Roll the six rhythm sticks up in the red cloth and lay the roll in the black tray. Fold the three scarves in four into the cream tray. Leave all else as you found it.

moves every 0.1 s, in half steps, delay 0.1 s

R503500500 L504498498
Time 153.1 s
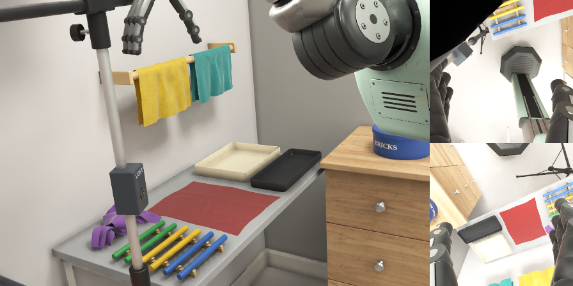C518 R567523536500600499418499443126t500425645i523574647m500574647r477574647e645445536 L475521494500600499582500558126t500576645i523426647m500426647r477426647e491449421

R504508501500496500500 L513498495t500496500i500504500m500504500r500504500
R508520506500492500500 L531498487500502500500t500493500i500508500m500508500r500508500e513490485
R514536512500486500500 L554498479502504501500t500490500i500510500m500510500r500510500e517488473
R516550519502480501500 L574498471502506501500t500489500i500510500m500510500r500510500
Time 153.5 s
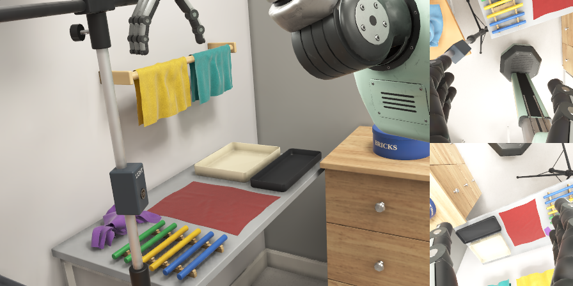C518 R568528537500600499421500438126t500425645i523574647m500574647r477574647e645447539 L480522492500600499583500556117t500569645i523434647m500434647r477434647e493448417

R519560521502476501500 L581502469500506500500t500491500i500510500m500510500r500510500
R517566522502474501500 L576510473500506500500t500493500i500510500m500510500r500510500
R513570524500470500500e498524528 L559524483501508498500t500494500i500511500m500511500r500511500
R509570521500468500500e494522525 L533536494501508498500t500494500i500511500m500511500r500511500
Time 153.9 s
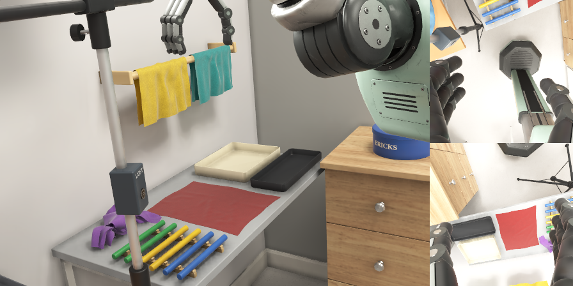C518 R572542542500600500436500423126t500425645i523574647m500574647r477574647e646452545 L496524487499600500585500552095t500560646i523446647m500446647r477446647e493449410

R509568519500468500500e493524527 L517544500500506497500t500493500i500511500m500511500r500511500
R510568517500468500500e490526527 L510548502498506499500t500492499i500511500m500511500r500511500
R510570517502468501500e488526528 L512548504500508500500t500491499i500512500m500512500r500512500
R510570517502466501500e486528527 L515548503500508500500t500491500i500512500m500512500r500512500e472522519
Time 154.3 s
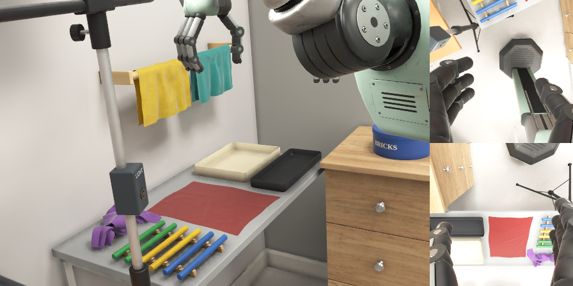C518 R573558547500600500456500410126t500425645i523574647m500574647r477574647e644458551 L499535487500600500588500547074t500551645i523460647m500460647r477460647e488452412

R510570517500466500500 L513550502500506500500t500490500i500512500m500512500r500512500e471526521
R510570517500466500500e486548537 L512550504500508500500t500490500i500512500m500512500r500512500e475522522
R508568516502468501500e490554542 L511548505502508501500t500490500i500505500m500505500r500506500
R510572517502468501500e491564545 L514550505502508501500t500490500i500506500m500506500r500506500
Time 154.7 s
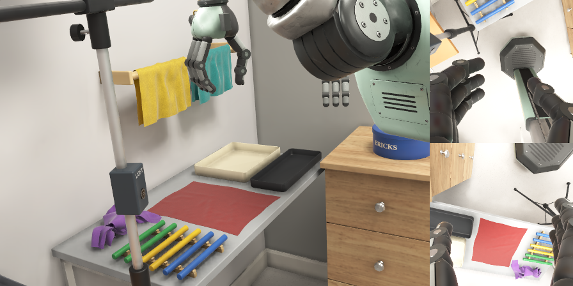C518 R575572550500600500478500403126t500425645i523574647m500574647r477574647e642464556 L501544488500600500590500543053t500542645i523472647m500472647r477472647e484456415

R509570519500468500500e494560540 L515548503501506498500t500489500
R509570519500466500500e493566537 L513550502501506498500t500488500
R507570517502466501500e494564533 L510550502500508500500t500497499i500503499m500503499r500503499e484520530
R508572516502466501500e493558527 L512550504500508500500t500490497i500506498m500506498r500506498e481522533
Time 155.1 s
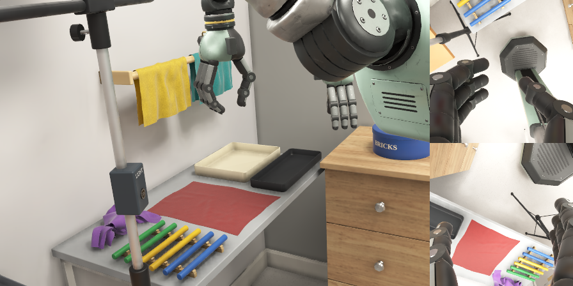C518 R577587554500600500502500400126t500425645i523574647m500574647r477574647e640477565 L503556489500600500592500538037t500531645i523476647m500476647r477476647e481459420

R508572516500466500500e497562525 L512550504502506501500t500497500i500499500m500499500r500499500e479528534
R508568516500468500500e497558522 L512548504502506501500t500498500i500499500m500499500r500499500e474536533
R508570516502468501500e499558519 L513548502500508500500t500493499i500502500m500502500r500502500e477536535
R507570517502468501500e500562517 L512548504500508500500t500499500i500499500m500499500r500499500e485526536
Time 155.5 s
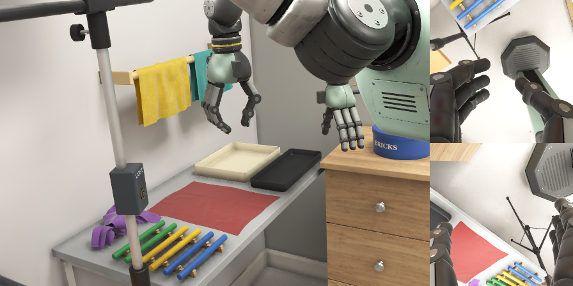C518 R578603558500600500527500404126t500425645i523574647m500574647r477574647e639490570 L506567491500600500594500533032t500527644i523477646m500477646r477477646e476465427

R507570517500466500500e497560515 L512550504500508500500
R507568517500466500500e499556512 L512550504500506500500
R508562513502472501500e503562510 L512544501500506500500t500501501
R506544509502480501500e510558507 L509530501
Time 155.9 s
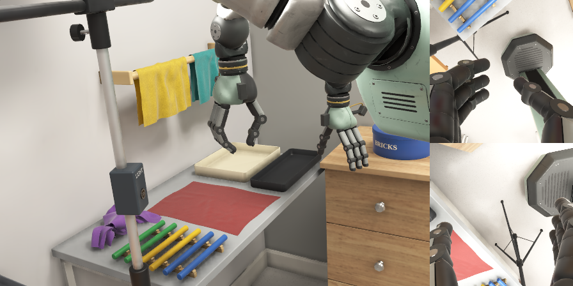C518 R580620563500600500552500415126t500425645i523574647m500574647r477574647e639507574 L508579492500600499596500527031t500525644i523477646m500477646r477477646e473471436

R505526506500486500500e505538503 L507518500503504500500
hold
R500498497 L501498496500500500500
hold
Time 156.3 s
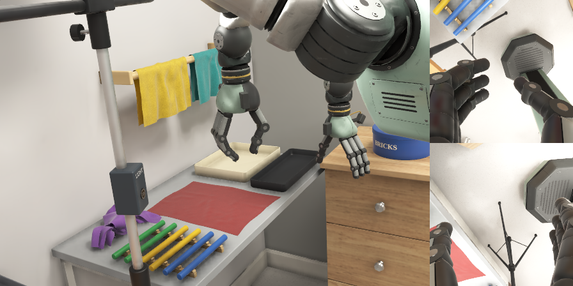C518 R581624564501600500558500418126t500425645i523574647m500574647r477574647e641511574 L509582492500600500597500526031t500526645i523477646m500477646r477477646e473472437

hold
hold
hold
R502498497
hold
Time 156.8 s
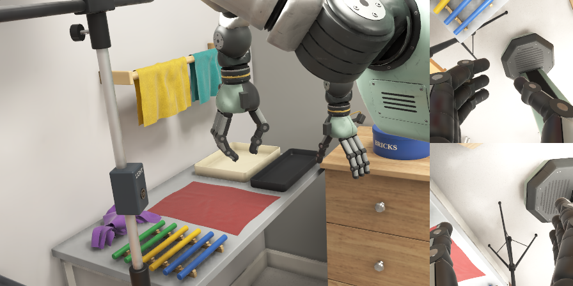C518 R581624564500600500557500418126t500425645i523574647m500574647r477574647e640511574 L509581492500600500597500526031t500526645i523477646m500477646r477477646e473472438

L502498497
hold
hold
R501498498 L501498498 B500499500
B503492500
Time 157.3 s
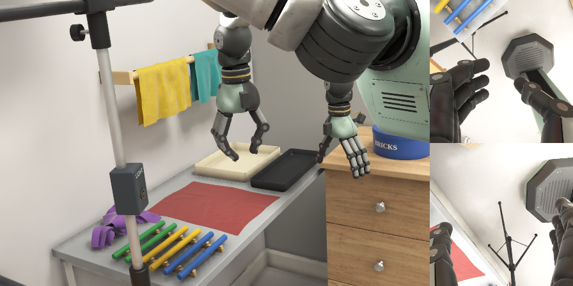C518 R581624563500600500557500418126t500425645i523574647m500574647r477574647e641511574 L509581492500600500597500526031t500526645i523477646m500477646r477477646e473472438

B508481500
B513468500
R507502507499500502500 B517457499
B521448499
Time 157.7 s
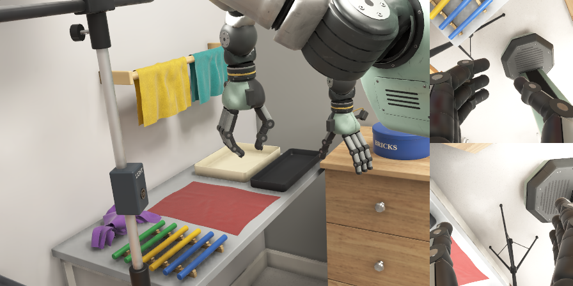C518 R588624574501600500557500418126t500425645i523574647m500574647r477574647e649511585 L516581502501600500597499526031t500526645i523477646m500477646r477477646e481472450

B522444499
R501498498 B522444499
B521447499
B520452500
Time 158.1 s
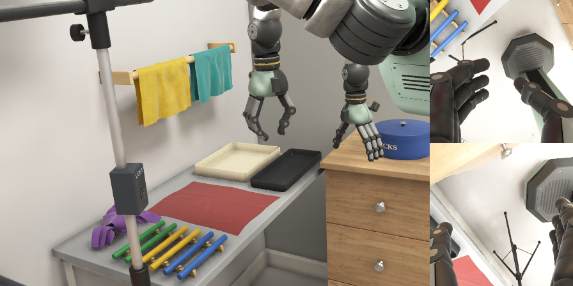C518 R602624595500600500557500418126t500425645i523574647m500574647r477574647e660511602 L530581524500600500597500525031t500526645i523477646m500477646r477477646e491472466

B516460500
B512470499
B507482499
hold
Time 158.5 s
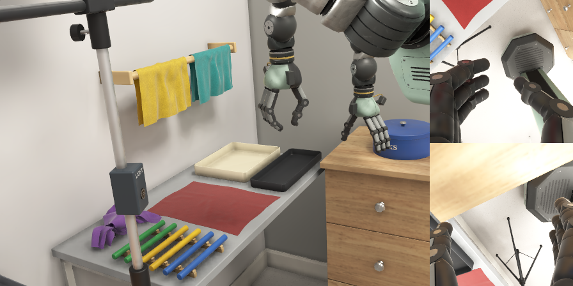C518 R612624610500600499557500418126t500425645i523574647m500574647r477574647e672511620 L540581539500600500597500525031t500526645i523477646m500477646r477477646e503472484

hold
hold
hold
hold
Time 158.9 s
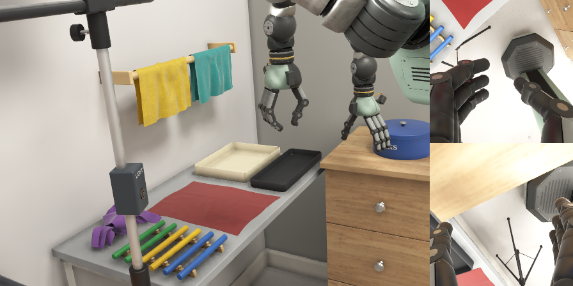C518 R611623608500600500557500418126t500425645i523574647m500574647r477574647e671511619 L539581537500600500597500525031t500526645i523477646m500477646r477477646e503472483

hold
hold
hold
hold
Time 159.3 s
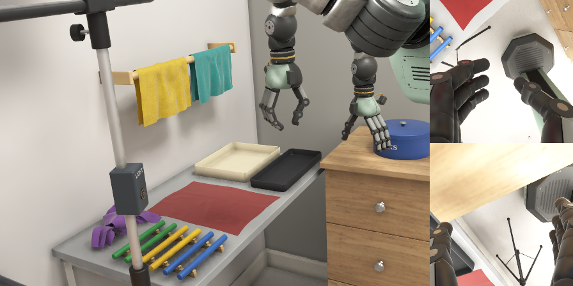C518 R611624609500600500557500418126t500425645i523574647m500574647r477574647e672511620 L539581538500600500597500525031t500526645i523477646m500477646r477477646e503472484

hold
hold
L500498500500498500500
L496498499502492501500
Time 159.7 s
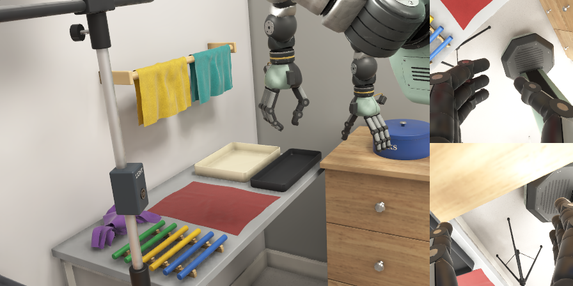C518 R611624609500600500557500418126t500425645i523574647m500574647r477574647e671511620 L539581538500600500597500526031t500526645i523477646m500477646r477477646e503472484

L490498498502486501500
L483498496504480501500
L479500495504474501500
L475500494504468501500
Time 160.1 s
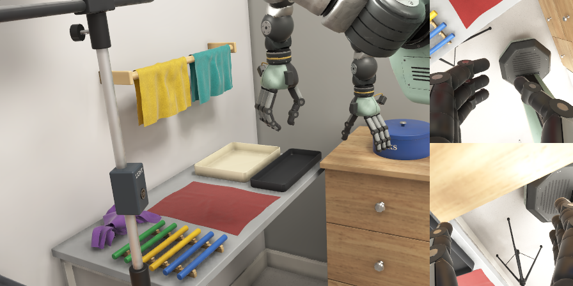C518 R611624609500600500557500418126t500425645i523574647m500574647r477574647e672511620 L536581538500600502593500537031t500526645i523477646m500477646r477477646e502473481

L471498496506462502500
L466498496509456501500
L463498493509450501500e491506467
L461498490510446500500e494506464
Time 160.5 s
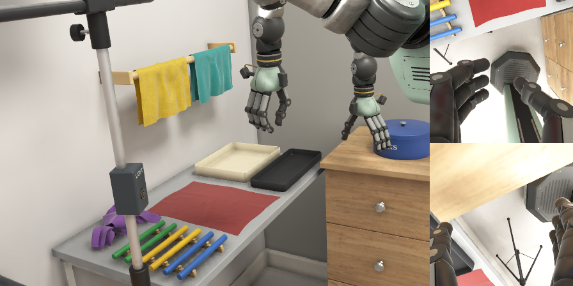C518 R611624609500600500557500418126t500425645i523574647m500574647r477574647e672511620 L529581537498600506577498563031t500526645i523477646m500477646r477477646e500475475

L458500487511440498500e493510458
L456502486511434498500
L453504484512430496500
L454504482513430495500
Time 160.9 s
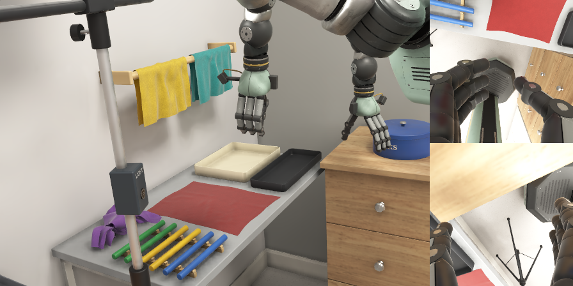C518 R611624609500600500557500418126t500425645i523574647m500574647r477574647e672511620 L518582534494599514533489594031t500526645i523477646m500477646r477477646e497478462

L453506479515426493500e493524451
L453508477515420493500e495524452
L457512474514418490500e495530452
L461516472516416487500e495536448
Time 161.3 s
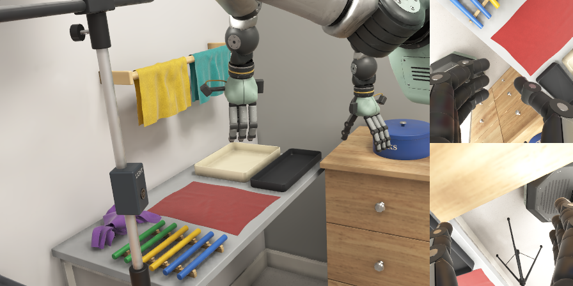C518 R611624609500600500557500418126t500425645i523574647m500574647r477574647e671511620 L509584530490598519483480596031t500526645i523477646m500477646r477477646e496483453

L462518471518414485500e498538447
L466520471518414485500e499542453
L470524469517412483500e501546454
L476528471518414481500e503544453
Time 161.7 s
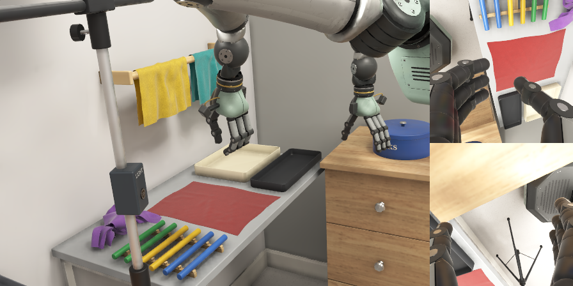C518 R611624609500600500557500418126t500425645i523574647m500574647r477574647e671511620 L500589524487596525420475555031t500526645i523477646m500477646r477477646e496495438

L482530473518414478500e504550459
L488532475518414478500e505556462
L493534475518414478500e507556463
L499536480517418475500e509554467
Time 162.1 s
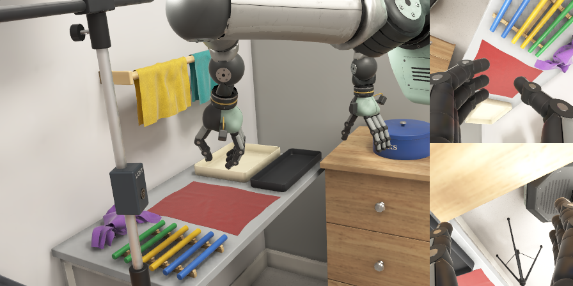C518 R611624609500600500557500418126t500425645i523574647m500574647r477574647e671511620 L496596519485595528401485500031t500526645i523477646m500477646r477477646e497504430

L504538483518420474500e511556474
L509540484517420473500
L514538488516424474500
L519538491514428473500e512552486
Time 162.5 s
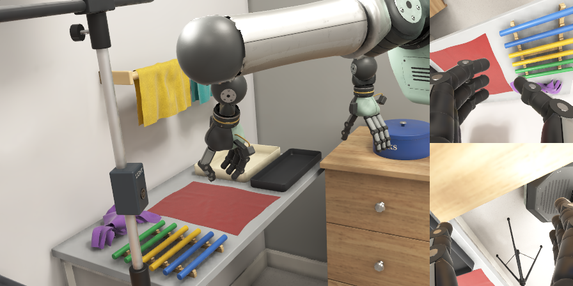C518 R611624609500600500557500418126t500425645i523574647m500574647r477574647e671511620 L497604516485594532419507442031t500526645i523477646m500477646r477477646e499519422

L523538495514430473500
L527534500514432473500e514556490
L529534501514436473500e517556490
L530530506513442475500e516556494
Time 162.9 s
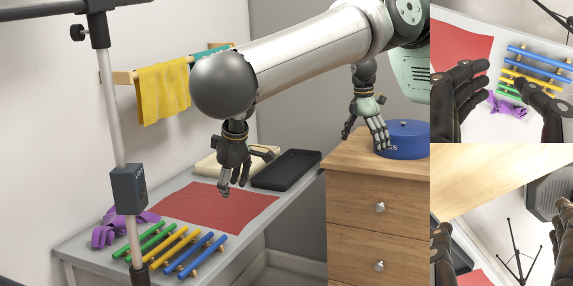C518 R611624609500600500557500418126t500425645i523574647m500574647r477574647e671511620 L502613516487593534462527412031t500526645i523477646m500477646r477477646e502531419

L531528507510444475500
L530526509509448477500
L532524510511454478500
L531520512509458480500
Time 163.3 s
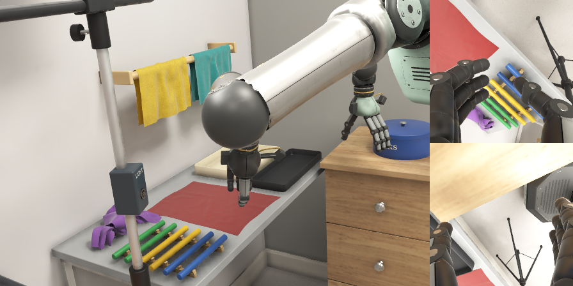C518 R611624609500600500557500418126t500425645i523574647m500574647r477574647e671511620 L509620518489592537507537408031t500526645i523477646m500477646r477477646e506543419

L531518512507462480500
L528516512505466482500
L525512510506470485500
L522510511505474486500
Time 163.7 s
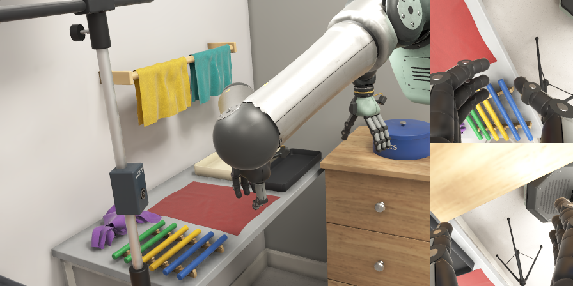C518 R611624609500600500557500418126t500425645i523574647m500574647r477574647e671511620 L515624521492592539537539416031t500526645i523477646m500477646r477477646e509552420

L521508508504480488500
L517504507503484492500
L514504505502488494500
L509502504502492497500
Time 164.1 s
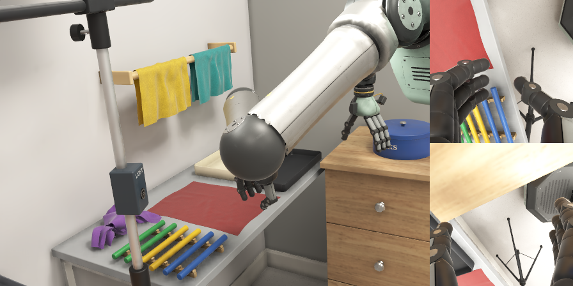C518 R611624609500600500557500418126t500425645i523574647m500574647r477574647e671511620 L519626524493591540553537424031t500526645i523477646m500477646r477477646e511557421

L504500501501496498500
hold
hold
B503500503
B511500513
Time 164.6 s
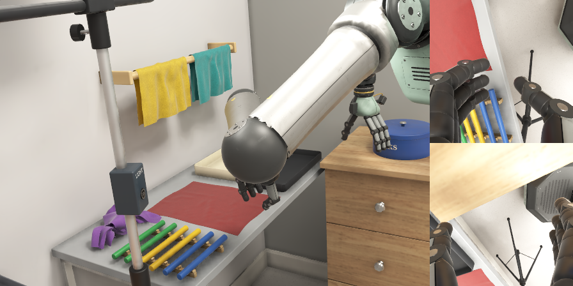C518 R611624609500600500557500418126t500425645i523574647m500574647r477574647e671511620 L519626524493591540555537425031t500526645i523477646m500477646r477477646e512558421

B522501529
B534503544
B544504555
B549505562
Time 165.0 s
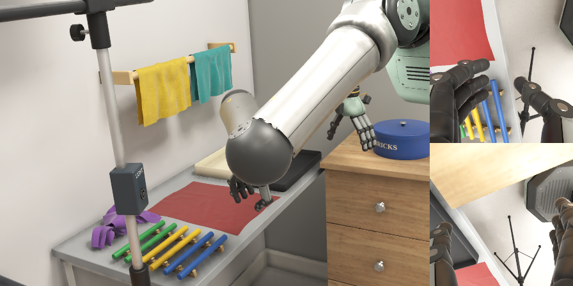C518 R597623613500600500563500423126t500425645i523574647m500574647r477574647e655511629 L512625521490591540561537430031t500526645i523477646m500477646r477477646e512558419

B551506565
B549506563
B542504555
B534503546
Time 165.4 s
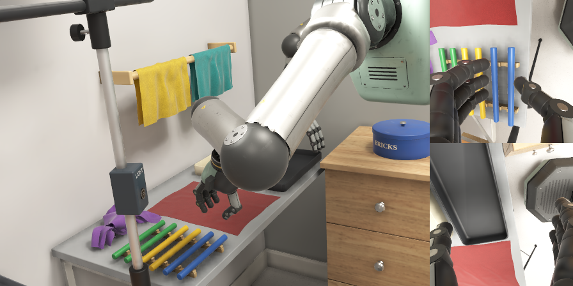C518 R552624621500600500578499438126t500425645i523574647m500574647r477574647e603511649 L489626513482591537574537444031t500526645i523477646m500477646r477477646e512558411

B523502531
B512501515
hold
hold
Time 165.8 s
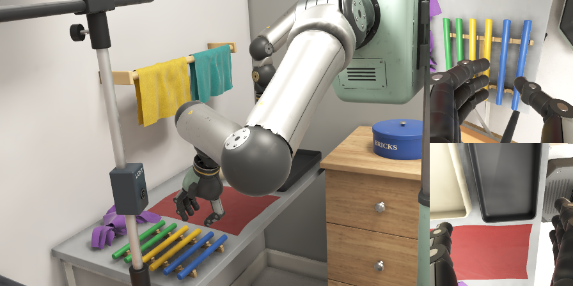C518 R536624620501600500583500444126t500425645i523574647m500574647r477574647e589511652 L482626508480591535579537450031t500526645i523477646m500477646r477477646e512557409

hold
hold
hold
hold
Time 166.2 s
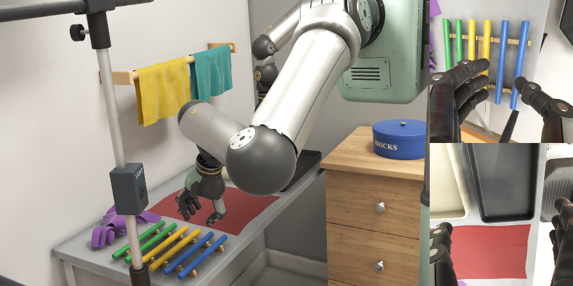C518 R538624620500600500583500444126t500425645i523574647m500574647r477574647e590511652 L483626507479591535578537450031t500526645i523477646m500477646r477477646e512558409

hold
hold
hold
L501510498496500499500t500499500
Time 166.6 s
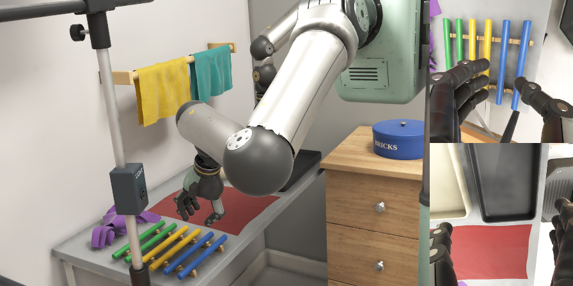C518 R537624620500600500583500444126t500425645i523574647m500574647r477574647e589511652 L482626508479591535578537450031t500526645i523477646m500477646r477477646e512558409

L501526496490498498500
L501542496483498496500t500495499i500502500m500502500r500502500
L502552494480498493500t500498500i500501500m500501500r500501500e469528547
L503556495477498494500t500498499e455516549
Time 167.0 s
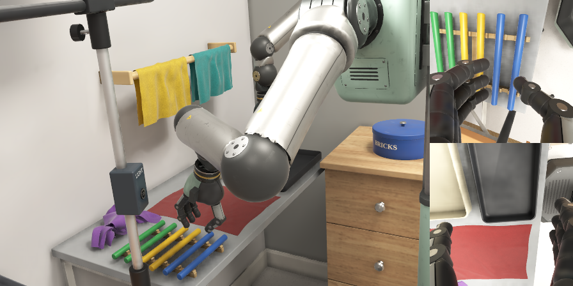C518 R537624620500600500583500444126t500425645i523574647m500574647r477574647e589511652 L482632507481594528579532448030t500524645i523477646m500477646r477477646e511563414

L503554492477496494500t500492497i500504499m500504499r500504499e457512550
L502544494482496495500t500500501i500499500m500499500r500499500e467510543
L502530494487498498500t500496500i500501500m500501500r500501500e475506532
L502516497493500500500t500503502i500500501m500500501r500500501e486504520
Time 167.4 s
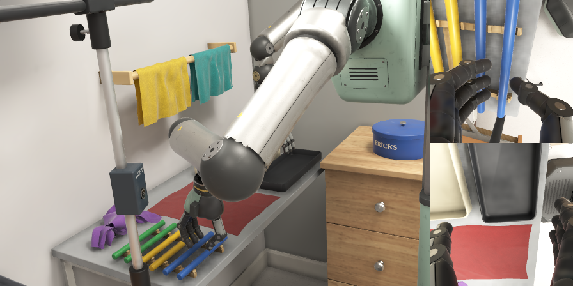C518 R537624620500600500583500444126t500425645i523574647m500574647r477574647e589511652 L482644505485598512582519446024t500520644i523479646m500479646r477479646e501565425

Lt500502501
hold
Lt500502500
hold
L503502500
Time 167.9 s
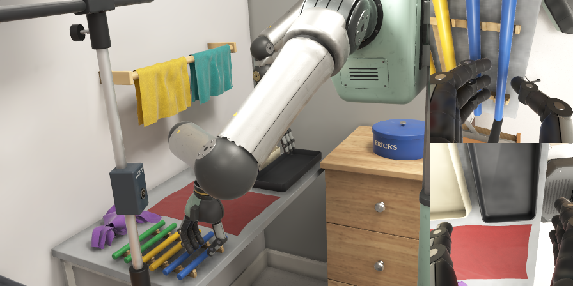C518 R537624620500600500583500444126t500425645i523574647m500574647r477574647e590511652 L482646505485598510582518445025t500522645i523479647m500479647r477479647e501565425

L501508498
L501510498
L501510498e497498505
L503510500e495496504
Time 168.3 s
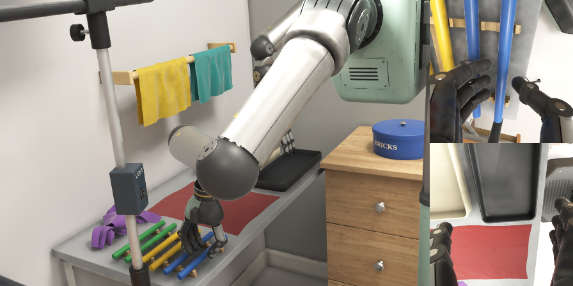C518 R537624620500600500583500444126t500425645i523574647m500574647r477574647e590511652 L482647505485598510582518445026t500523645i523479647m500479647r477479647e501566425

L500510500500500500500e495498504
L502510501e497500505
L503510500
L501508498
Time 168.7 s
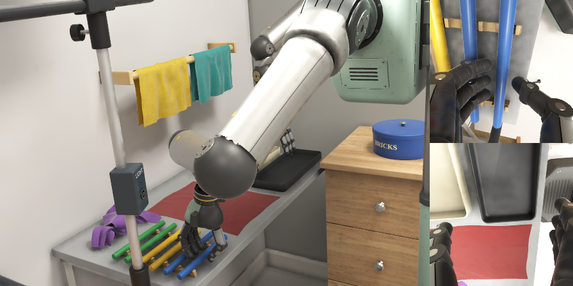C518 R537624620500600500583500444126t500425645i523574647m500574647r477574647e590511652 L482650505485598509582517445026t500523645i523479647m500479647r477479647e500565425

L501504498
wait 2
Lt500498500i500502500m500502500r500502500
Lt500495500i500505500m500505500r500505500
Lt500495500i500505500m500505500r500505500
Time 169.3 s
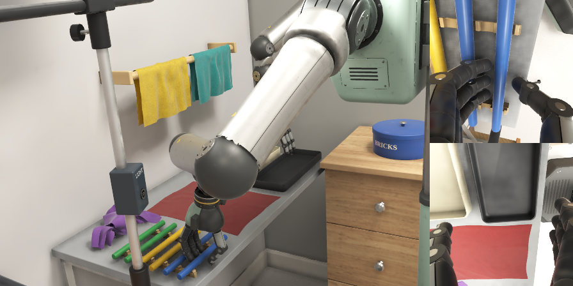C518 R537624620500600500583500444126t500425645i523574647m500574647r477574647e590511652 L482651505485598510582517445026t500523645i523479647m500479647r477479647e501565425

Lt500495500i500505500m500505500r500505500
Lt500495500i500505500m500505500r500505500
Lt500495500i500505500m500505500r500505500
Lt500499500i500506500m500506500r500506500
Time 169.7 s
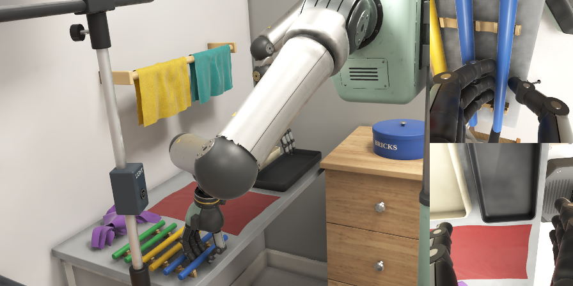C518 R537624620500600500583500444126t500425645i523574647m500574647r477574647e590511652 L482651505485598510582517445014t500517645i523485647m500485647r477485647e501565425

Lt500497499i500502499m500502499r500502499
Lt500494497i500502498m500502498r500503498
Lt500490496i500503498m500503498r500504498
Li500504498m500504498r500504498
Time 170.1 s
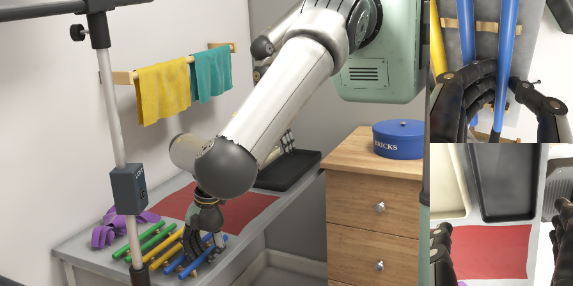C518 R537624620500600500583500444126t500425645i523574647m500574647r477574647e590511652 L482651505485598510582518445013t500517645i523486647m500486647r477487647e501565425

Lm500505498r500505498
Li500505498
hold
hold
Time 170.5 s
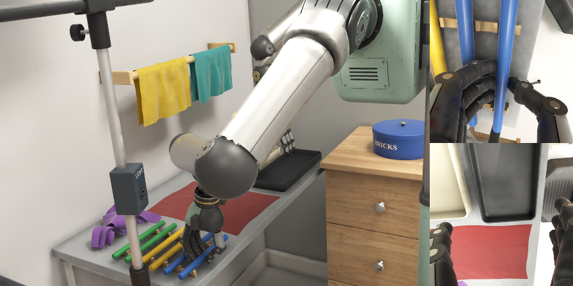C518 R537624620500600500583500444126t500425645i523574647m500574647r477574647e590511652 L482651505485598510582517445011t500516645i523487646m500487646r477487647e501565425

L503490500
L502478501
L502466501e480482508
L502458504498500499500e470474511
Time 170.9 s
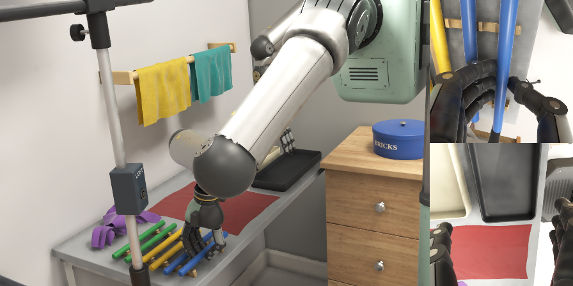C518 R537624620500600500583500444126t500425645i523574647m500574647r477574647e590511652 L482648505485598510582518446011t500516645i523487646m500487646r477487647e500565425

L503458520e466482527
L506466541498500496500e461496548
L507480563e454506575
L508490582496500495500e444498597
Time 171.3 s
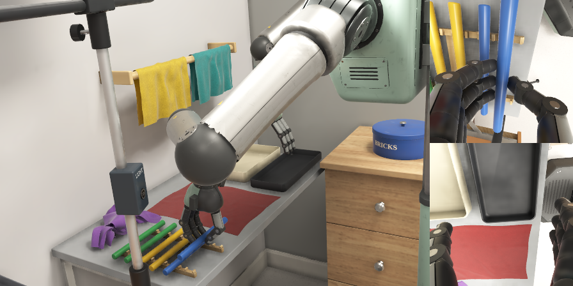C518 R537624620500600500583500444126t500425645i523574647m500574647r477574647e589511652 L483640513487599509582516445011t500516645i523487646m500487646r477487647e490561435

L509498587495500494500e442488606
L508498589496500495500e450482609
L509498587496500495500e458480605
L510498590497500493500e464472607
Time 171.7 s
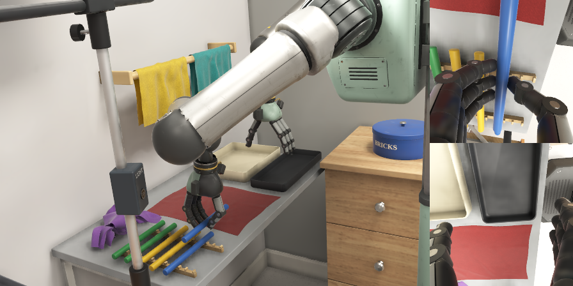C518 R537624620500600500583500444126t500425645i523574647m500574647r477574647e589511652 L484641530491599506583511445011t500516645i523487646m500487646r477487647e482559452

L509498587497500493500e472466605
L509498587498500496500e478458607
L510500590498500496500e485454612
L509500587496500495500e493452607
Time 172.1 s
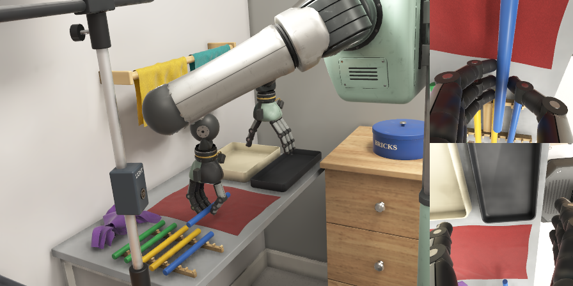C518 R537624620500600500583500444126t500425645i523574647m500574647r477574647e590511652 L486641549495600503583506445011t500516645i523487646m500487646r477487647e475551476

L509498587496500495500e505462604
L507498588498500496500e519482599
L509504585499500494500e529500591
L511510579499500494500e534504583
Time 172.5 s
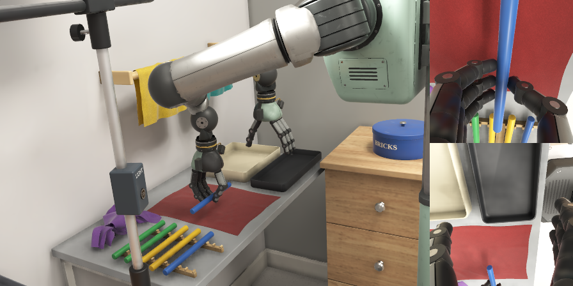C518 R537624620500600500583500444126t500425645i523574647m500574647r477574647e590511652 L487641569498600500583502445011t500516645i523487646m500487646r477487647e476544498

L511518561500500497500e535510569
L510522539
L509528526
L507530525
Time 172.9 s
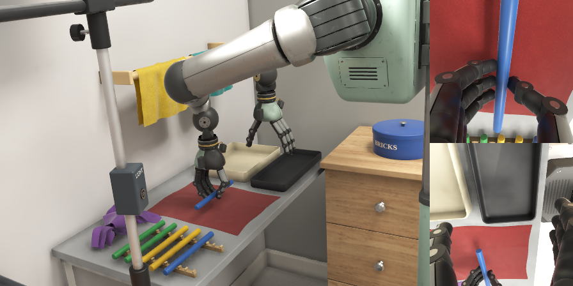C518 R537624621500600500583500444126t500425645i523574647m500574647r477574647e590511652 L489647582501600500583499445011t500516645i523487646m500487646r477487647e484547515

L506524516
L505516511
L504508505
hold
